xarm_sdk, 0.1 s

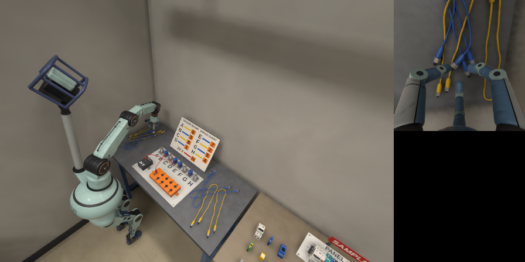R 585 235 56, -12 8 -99, 56 83 0, 38, tips 0 -27 146, 23 13 146, -23 14 147. Base. Camera -207 -948 1191, 60 48 -64, 67 -74 7
arm.set_servo_cartesian([585.4, 235.0, 55.7, -179.8, -8.5, 145.8])
arm.set_gripper_position(225)
arm.move_thumb(0.0, -26.9, 146.5)
arm.move_index(22.9, 13.5, 146.4)
arm.move_middle(-23.5, 13.6, 146.7)
base.move(0.0, 0.0, 0.0)

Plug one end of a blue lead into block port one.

arm.set_servo_cartesian([584.7, 234.1, 48.7, -179.8, -8.5, 147.3])
arm.set_gripper_position(227)
arm.move_index(23.1, 13.7, 146.5)
arm.move_middle(-23.7, 13.7, 146.8)
